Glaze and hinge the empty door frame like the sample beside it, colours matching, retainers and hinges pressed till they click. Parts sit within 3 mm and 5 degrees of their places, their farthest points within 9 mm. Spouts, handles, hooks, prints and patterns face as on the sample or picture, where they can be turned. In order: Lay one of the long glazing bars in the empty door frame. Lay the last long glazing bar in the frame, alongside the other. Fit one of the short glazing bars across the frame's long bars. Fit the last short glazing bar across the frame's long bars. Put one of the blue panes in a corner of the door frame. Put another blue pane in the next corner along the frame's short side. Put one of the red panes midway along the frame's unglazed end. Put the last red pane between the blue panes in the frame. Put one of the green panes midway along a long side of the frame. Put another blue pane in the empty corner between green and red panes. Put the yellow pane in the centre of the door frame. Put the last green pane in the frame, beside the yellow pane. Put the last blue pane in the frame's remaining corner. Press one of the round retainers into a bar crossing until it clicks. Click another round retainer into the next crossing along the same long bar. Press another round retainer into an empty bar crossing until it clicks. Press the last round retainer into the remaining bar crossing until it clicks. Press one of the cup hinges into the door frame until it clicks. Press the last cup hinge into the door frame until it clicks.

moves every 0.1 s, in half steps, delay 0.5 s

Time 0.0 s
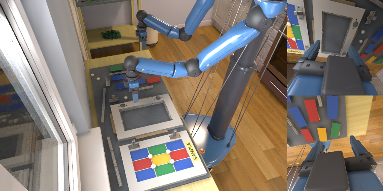C546 R496736609500600500475500597094e569701587 L483729470500600499475501597094e563681473

hold
B502502500
B507507500
L500500498 B514513500
B521518501
B526522501
B528525501
B528526501
B527524501
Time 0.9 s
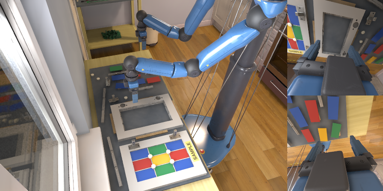C546 R495736608500600500475500597094e568701586 L483729469500600499475501597094e562681471

B523521501
B517516501
B511510500
B505504500
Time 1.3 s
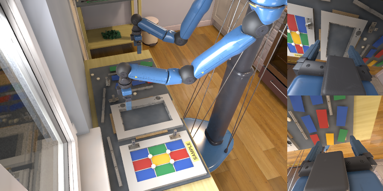C546 R487736595500600500474500597094e560701574 L475729457500600499475501597094e554681459

hold
hold
hold
hold
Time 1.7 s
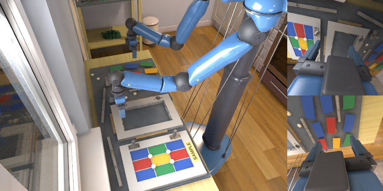C546 R478736581500600500474500597094e552701562 L467730443500600500474500597094e547681447

hold
hold
hold
hold
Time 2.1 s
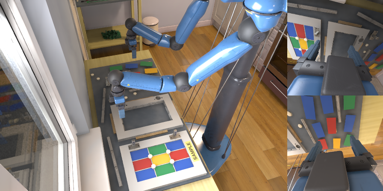C546 R478736582500600500474500597094e551701560 L467729443500600499474501597094e546681446

hold
R494498489501496504460 L512492487
R482496469502490508460 L522486467498500502500
R463492436501478506460 L539478439495500507500
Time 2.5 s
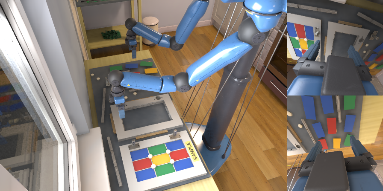C546 R478736581500600500474500597094e551701560 L466730443500600499474501597094e546681446

R447490411500466502500 L553470418494500509500
R441488398500454500500 L559466407490500512500
R440488394500446500460 L560464404489500515500
R438488396500440500464 L561462406487500517500
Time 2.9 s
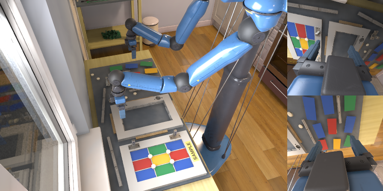C546 R477736581499600500473499596094e552701560 L467729442500600499474501597094e546682445

R439488398500438502500 L561462406487500517500
R439488398501436504500 L561462406487500515500
R438488396501436506500 L560462404489500515500
R438488394503438505500 L560462404488500513500
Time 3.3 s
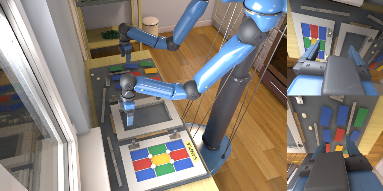C546 R465734560497600500446498584060e545699556 L479721423491599493474504597094e557690440

R438488396503440505500 L560462404488500511500
R436486397503446505500 L561464408490500510500
R439488400503454504500 L556466415493498507500
R449490417501466504500 L542472436495498505500
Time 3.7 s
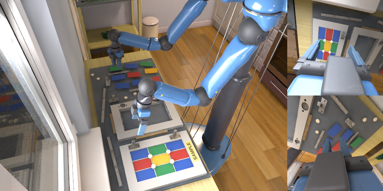C546 R451732537495600500413496549031e533693548 L493713403478596484474510596094e569696435

R461492438501478504500 L528482458496500503500
R476494464500488502500 L514492481
R488496482
R495498495
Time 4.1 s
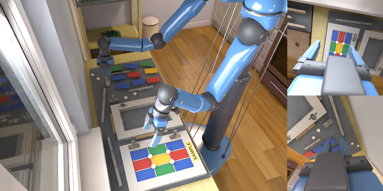C546 R439730517493600500401493512031e520682537 L504706384471593478473514595094e577698430

hold
hold
hold
R500500500
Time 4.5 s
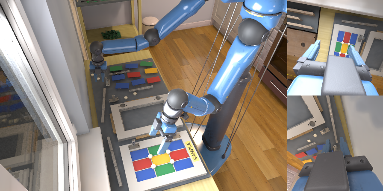C546 R430728502491600500401492492031e511670529 L511702374468592476472515595094e579698426

R500506500e500506500 L500506500e500506500
R500516500e500518500 L500516500e500518500
R500528502e500530500 L500528502e500530500
R500538500e500538500 L500538500e502538500
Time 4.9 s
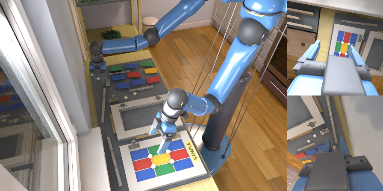C546 R430728501491600499401491492031e511669528 L511701374468592476472516595094e579698426

R500548500e500542500 L500546500e505544503
R500552500e500542500 L500552500e507544505
R500546500e500540500 L500546500e505542503
R500538500e500540500 L500538500e502540500
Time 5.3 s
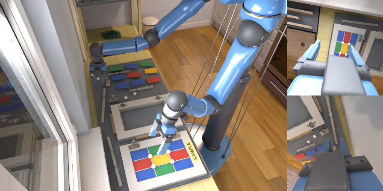C546 R430730501491600499401491492031e511670528 L511704374468592476472516595094e579700426

R500534500e500540500 L502534500e500540498
R500536500e500542500 L502536500e500540498
R500540500e500542500 L500540500e500542500
R500542500e500542500 L500542500e500542500
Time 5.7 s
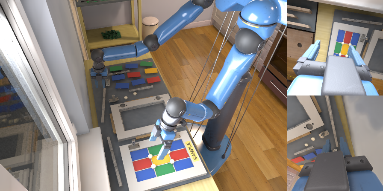C546 R430741501491600499401491492031e511679528 L511715374469592476472515595094e580709426

R500540500e500542500 L500540500e500542500
R500540500e500542500 L500540500e500542500
R500542500e500542500 L500542500e502542502
R500542500e500542500 L500542502e502542502
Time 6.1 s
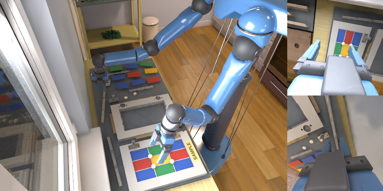C546 R430750501491600499401491492031e511688528 L511724374468592476472516595094e580718426

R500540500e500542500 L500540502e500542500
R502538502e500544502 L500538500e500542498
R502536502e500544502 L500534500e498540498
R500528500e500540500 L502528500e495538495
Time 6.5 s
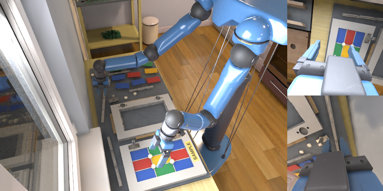C546 R430759501491600499401491492031e511697528 L511733374468592476472516595094e580727426

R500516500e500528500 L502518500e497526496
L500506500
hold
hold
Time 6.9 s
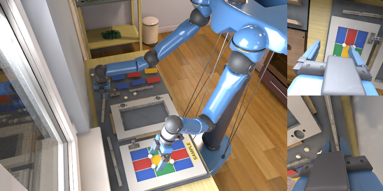C546 R430768501491600499401491492031e511707528 L511742374468592476472516595094e580737426

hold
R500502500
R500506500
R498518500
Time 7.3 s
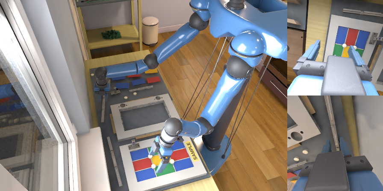C546 R430771501491600499401491492031e511713528 L511745374468592476472516595094e579742426

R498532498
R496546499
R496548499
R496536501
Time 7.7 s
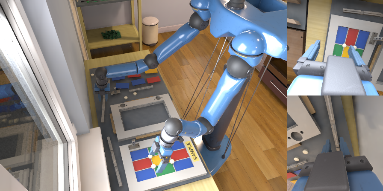C546 R430772501491600499401491492031e511712528 L511745374468592476472516595094e579742426

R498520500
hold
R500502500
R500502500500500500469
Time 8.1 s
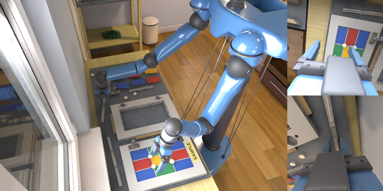C546 R429778501491600499401491492031e509711528 L511745374468592476472516595094e579742426

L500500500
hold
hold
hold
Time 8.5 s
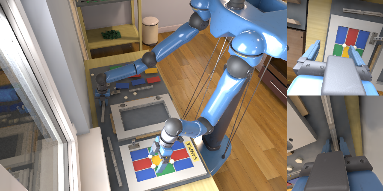C546 R429783501491600499401491492031e508708527 L511745374468592476472516595094e579742426

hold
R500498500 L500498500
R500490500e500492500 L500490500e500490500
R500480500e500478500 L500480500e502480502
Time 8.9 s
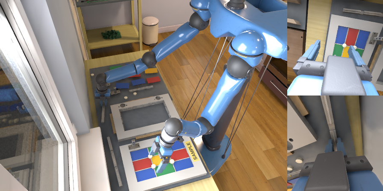C546 R429783501492600499401492492015e508708527 L511745374468592476472516595094e579742426

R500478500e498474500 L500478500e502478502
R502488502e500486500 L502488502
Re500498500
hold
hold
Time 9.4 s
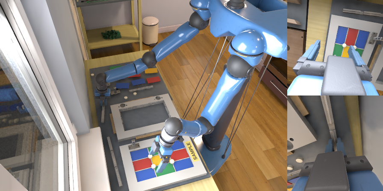C546 R429782501491600499401491492015e508708527 L511744374469592476472516595094e579741426

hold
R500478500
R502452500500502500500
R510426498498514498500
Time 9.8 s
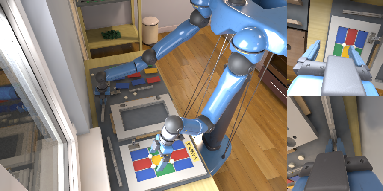C546 R429780501491600499401491492015e508704527 L511741374468592476472516595094e579738426

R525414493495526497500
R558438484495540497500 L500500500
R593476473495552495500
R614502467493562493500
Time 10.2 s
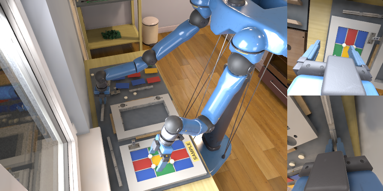C546 R428777501491600499401491493015e508705527 L511741374469592476472516595094e579738426

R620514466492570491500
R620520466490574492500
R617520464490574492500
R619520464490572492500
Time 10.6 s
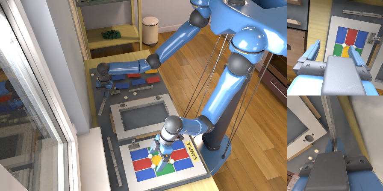C546 R438762499492600498402492517015e514713528 L511742374469592476472516595094e579738426

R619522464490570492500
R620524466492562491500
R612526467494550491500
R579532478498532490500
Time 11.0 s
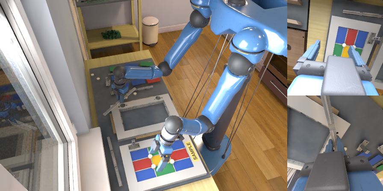C546 R460764492494600495419498559015e532729529 L511742374469592476472515595094e579738426

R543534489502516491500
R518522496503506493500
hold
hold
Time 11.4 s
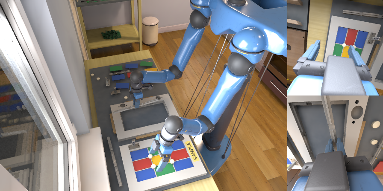C546 R489770484496599491463507593015e550738532 L511741374469592476472516595094e579738426

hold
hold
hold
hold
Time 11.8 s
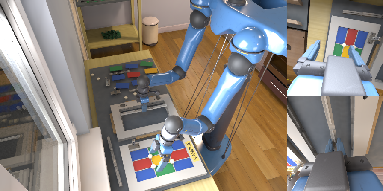C546 R497775481500600492474508596015e557741534 L511741374468592476472516595094e579738426

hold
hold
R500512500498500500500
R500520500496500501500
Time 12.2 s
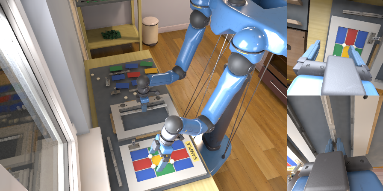C546 R497775481500600492474508596015e557741534 L511741374468592476472516595094e579738426

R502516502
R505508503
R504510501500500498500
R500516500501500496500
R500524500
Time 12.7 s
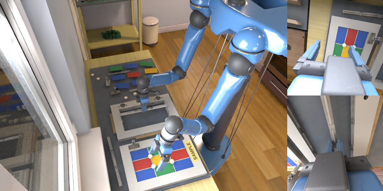C546 R497776481500600491474509596015e557741534 L511742374468592476472516595094e579738426

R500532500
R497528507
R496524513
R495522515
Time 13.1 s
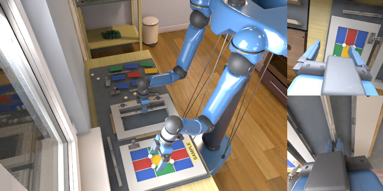C546 R498779482500599490474510596015e558741535 L511741374468592476472516595094e579738426

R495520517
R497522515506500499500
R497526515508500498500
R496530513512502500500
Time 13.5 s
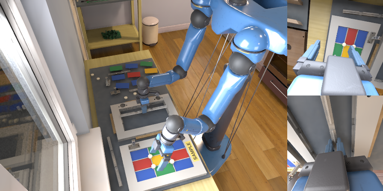C546 R497779482501599490474510596015e557741535 L512741374468592475472516595094e579738426

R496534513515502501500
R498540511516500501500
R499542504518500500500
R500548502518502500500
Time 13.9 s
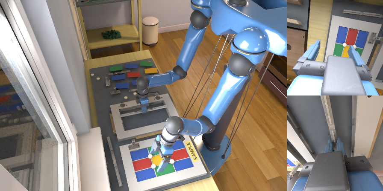C546 R497779482502599489473511596015e557741535 L512742373468592476472515595094e579738426

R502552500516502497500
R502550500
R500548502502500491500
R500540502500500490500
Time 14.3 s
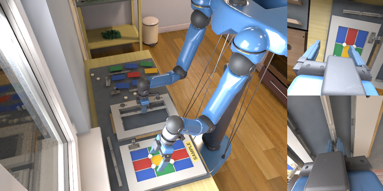C546 R497779482499600495474505596015e557741534 L512741374468592476472515595094e579738426

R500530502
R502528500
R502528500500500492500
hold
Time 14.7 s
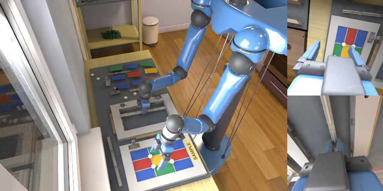C546 R497780482495600503474496596015e557740532 L512741375468591475472516595094e579738426

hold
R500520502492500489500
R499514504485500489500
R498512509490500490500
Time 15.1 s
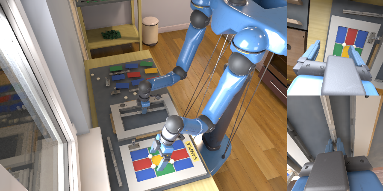C546 R497780482496600502474497596015e557741532 L512741374468592476472516595094e579738426

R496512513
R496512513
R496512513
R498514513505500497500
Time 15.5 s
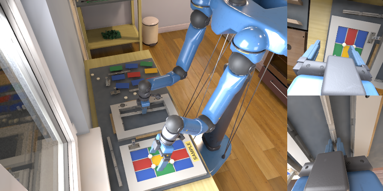C546 R497780482497600498474501596015e557741533 L512741374468592476472516595094e579738426

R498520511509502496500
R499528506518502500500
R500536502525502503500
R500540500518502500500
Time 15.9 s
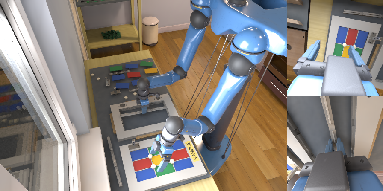C546 R497780482500600492473507596015e558741535 L512741373468592476472515595094e579738426

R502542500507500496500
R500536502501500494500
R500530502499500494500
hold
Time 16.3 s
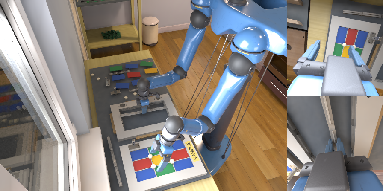C546 R497780482498600497474503596015e557741534 L512741374468592476472515595094e579738426

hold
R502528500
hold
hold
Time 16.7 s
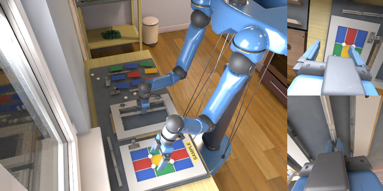C546 R497780482496600502474497597015e557740532 L512741375468592475472516595094e579738426

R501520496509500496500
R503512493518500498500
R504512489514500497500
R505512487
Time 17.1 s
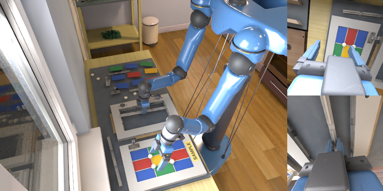C546 R497780482496600502474497597015e557740532 L512741374468592475472516595094e579738426

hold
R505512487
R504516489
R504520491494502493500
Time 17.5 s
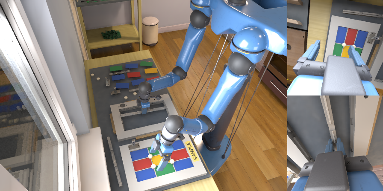C546 R497780482495600506474493596015e556740530 L512741374468592475472516595094e579738426

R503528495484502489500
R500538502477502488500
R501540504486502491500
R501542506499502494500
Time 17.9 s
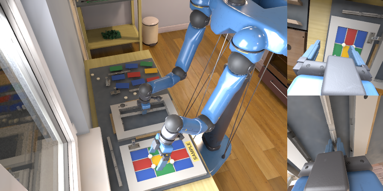C546 R497780482494599511474488596015e556739529 L511741375468592475472516595094e579738426

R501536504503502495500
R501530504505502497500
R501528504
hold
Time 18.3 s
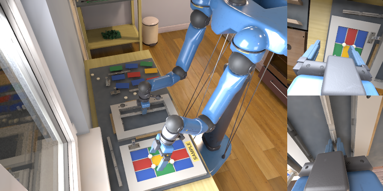C546 R497780481497600501473498596015e557740532 L512741374468592475472516595094e579738426

hold
hold
R501516504502502500500
R500506502500500502500
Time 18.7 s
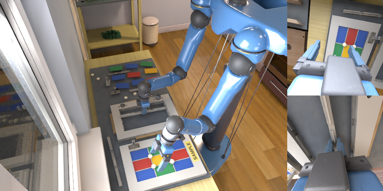C546 R497780481497600501473498596015e557740532 L512741374468592476472515595094e579738426

R502500502496500503500
R502498502494500501500
R504498501492500502500
R505500503494500499500
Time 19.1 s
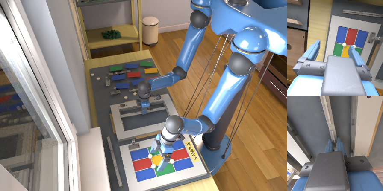C546 R497780481497600501473498596015e557740532 L512741374468592476472516595094e579738426

R502502502496500499500
R502504502495500497500
R502508500495500495500
R502510500495500493500
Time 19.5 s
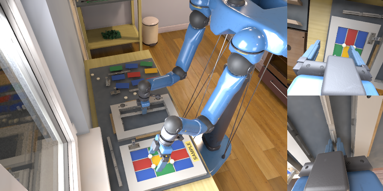C546 R497780481497600499473500596015e558741533 L511742374469592476472516595094e579738426

R500510500496500493500
R500514500501500494500
R500514500503500493500
hold
